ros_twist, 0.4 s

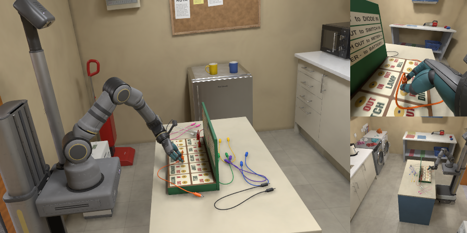R 459 133 80, 64 -10 -77, -21 -98 -4, 3, tips 12 27 105, 13 48 106, 6 37 53. Base. Camera 420 -1040 756, 2 93 -37, 99 -6 -9

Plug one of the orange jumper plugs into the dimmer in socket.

twist: {linear: {x: 0.000, y: 0.000, z: -0.019}, angular: {x: 0.00, y: 0.00, z: 0.00}}
gripper: {position: 0.000}
thumb: {thumb_x: 0.000, thumb_y: 0.000, thumb_z: 0.000}
index: {index_x: 0.000, index_y: 0.000, index_z: 0.000}
middle: {middle_x: 0.000, middle_y: 0.000, middle_z: 0.000}
cmd_vel: {linear: {x: 0.000, y: 0.000}, angular: {z: 0.000}}
